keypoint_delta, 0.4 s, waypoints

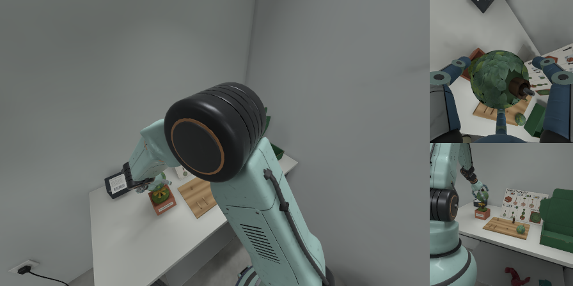R -276 538 413, -20 81 54, 68 -28 68, 118, tips 0 -67 147, 58 33 146, -58 33 147. Base. Camera 746, 0 62 79, 100 0 0

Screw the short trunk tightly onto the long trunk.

R522435455524491525473503484t500512500i483490501m518490500 B500500500
